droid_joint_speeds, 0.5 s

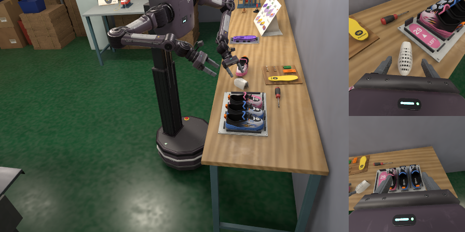R joints 99 108 -108 130 -28 -10 -93, 489 -356 339, 79 21 -57, 26 -97 0, 82. L joints 52 49 -112 109 20 -37 -113, 451 75 84, 67 -38 -64, -49 -87 0, 82. Torso joints 871. Base. Camera 1051 -1564 1061, -47 65 -60, 85 51 -12

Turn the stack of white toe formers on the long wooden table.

[0.00, 0.00, 0.00, 0.00, 0.00, 0.00, 0.00, 0.25, -0.02, -0.04, 0.00, -0.07, 0.00, 0.02, 0.01, 0.25, 0.000, 0.000, 0.000, 0.000]
